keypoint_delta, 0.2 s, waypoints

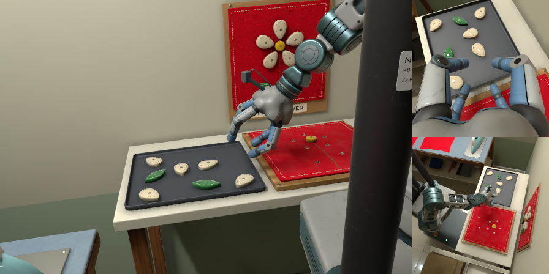R 74 336 790, -61 78 16, 71 43 56, 71, tips 0 -45 157, 45 0 157, 0 45 158, -46 0 158. Camera 409, -3 38 93, 100 8 0

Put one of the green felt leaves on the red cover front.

R457504475503501493492499491t500500500i500500500m500500500r500500500
